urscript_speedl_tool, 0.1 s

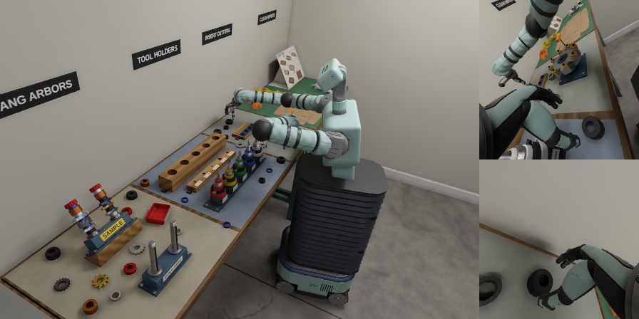R -9 946 1979, 0 100 0, -54 0 84, 62, tips 13 2 105, 20 77 105, 6 77 105. L 281 885 1538, 0 100 0, 20 0 -98, 61, tips 13 -2 104, 20 -76 105, 6 -76 106. Base. Camera 1002, 3 55 84, 100 -6 0

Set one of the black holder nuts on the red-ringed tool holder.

speedl(in_tool([0.000, 0.000, 0.000, 0.00, 0.00, 0.00]), a=5) # right
rq_move(57) # right
set_thumb([0.000, 0.000, 0.000]) # right
set_index([0.000, 0.000, 0.000]) # right
set_middle([0.000, 0.000, 0.000]) # right
speedl(in_tool([0.021, 0.002, 0.159, 0.03, 0.03, 0.45]), a=5) # left
rq_move(59) # left
set_thumb([0.000, 0.000, 0.000]) # left
set_index([0.000, 0.000, 0.000]) # left
set_middle([0.000, 0.000, 0.000]) # left
set_base([0.000, 0.000, 0.00])
